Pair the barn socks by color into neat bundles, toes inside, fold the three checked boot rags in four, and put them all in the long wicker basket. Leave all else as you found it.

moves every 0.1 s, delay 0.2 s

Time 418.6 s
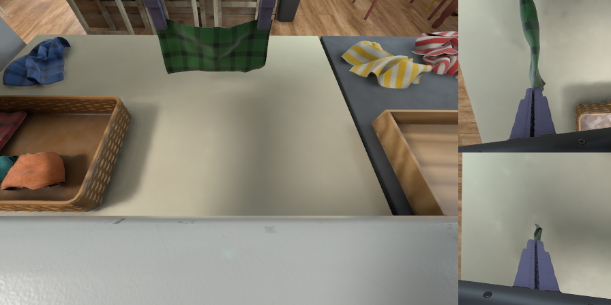C560 R517535349500599517499517401002e572483288 L466535349500598518501518402002e414491288 E500560

R500574517 L500575516e485531512
R502593522 L497593521e482539515
R502541512 L497541513e494518507
R503500504 L498500504
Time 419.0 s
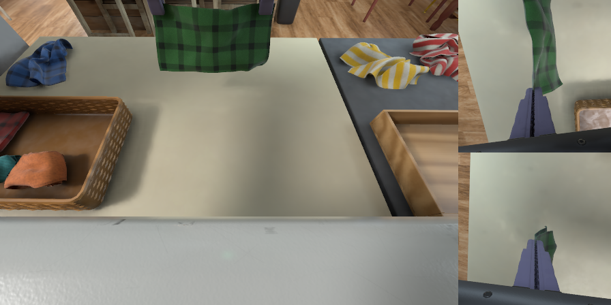C560 R518547352500599516500516401002e573487290 L466547352499599517500517401002e413496290 E500560

R502495502 L499495501
hold
hold
hold
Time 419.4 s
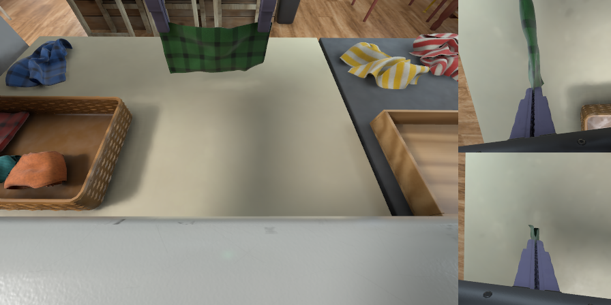C560 R518547354500598517500517402002e573488291 L465547354500598518500518402002e413496291 E500560

hold
hold
hold
hold
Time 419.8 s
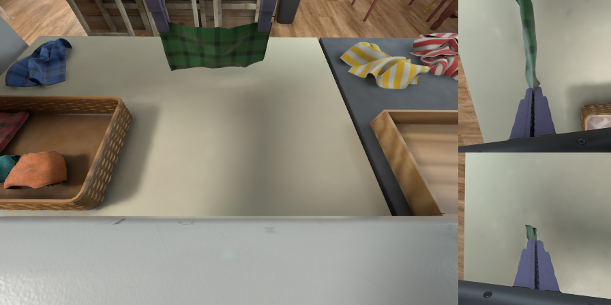C560 R518547354500598517500517402002e573488291 L465547354500598518500518402002e413496291 E500560

hold
hold
hold
hold
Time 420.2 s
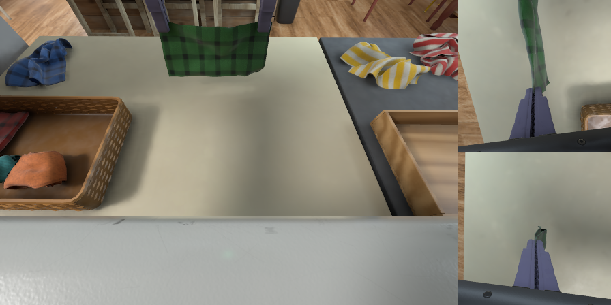C560 R518547354500598517500517402002e573488292 L465547354500598518500518402002e413496291 E500560

hold
hold
hold
hold
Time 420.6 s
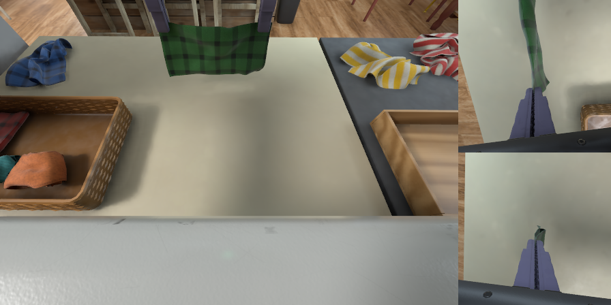C560 R518547354500598517500517402002e573488292 L465547354500598518500518402002e413496291 E500560

hold
hold
hold
hold
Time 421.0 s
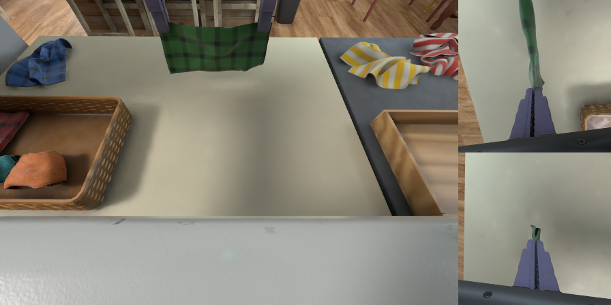C560 R518547354500598517500517402002e573488292 L465547354500598518500518402002e413496291 E500560

hold
hold
hold
hold
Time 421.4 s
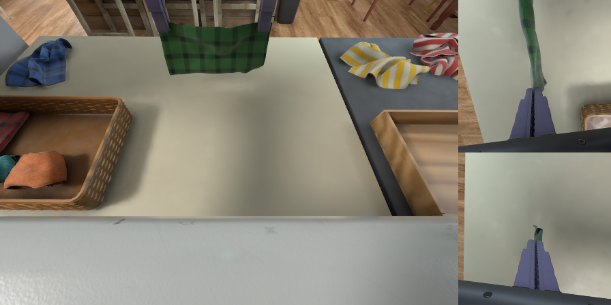C560 R518547354500598517500517402002e573488292 L465547354500598518500518402002e413496291 E500560

hold
hold
hold
hold
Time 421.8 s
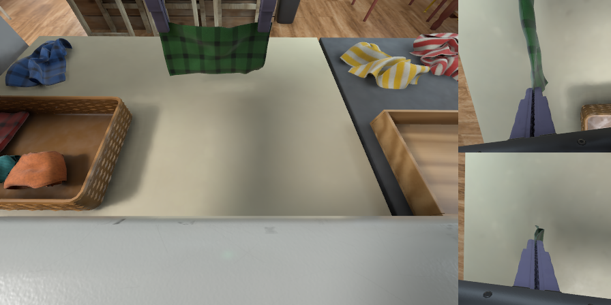C560 R518547354500598517500517402002e573488292 L465547354500598518500518402002e413496291 E500560

hold
hold
hold
hold
